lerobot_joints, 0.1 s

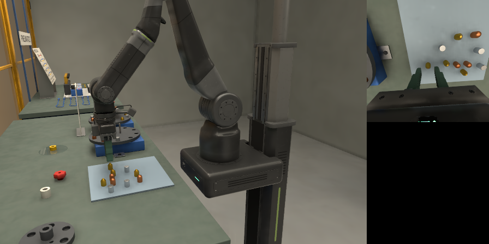R joints -1 32 108 0 40 1, 442 -60 57, 0 0 -100, -1 100 0, 32. Torso joints 480. Base. Camera 503 847 417, -33 -90 -27, -94 34 -2
{"j1.pos": -0.8, "j2.pos": 32.4, "j3.pos": 107.8, "j4.pos": -0.3, "j5.pos": 39.9, "j6.pos": 0.7, "grip.pos": 29, "t1.pos": 479.9, "forward.pos": 0.0, "left.pos": 0.0, "turn_left.pos": 0.0}

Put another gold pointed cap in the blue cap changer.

{"j1.pos": -1.0, "j2.pos": 32.8, "j3.pos": 107.9, "j4.pos": -0.3, "j5.pos": 39.5, "j6.pos": 0.9, "grip.pos": 23, "t1.pos": 479.9, "forward.pos": 0.0, "left.pos": 0.0, "turn_left.pos": 0.0}
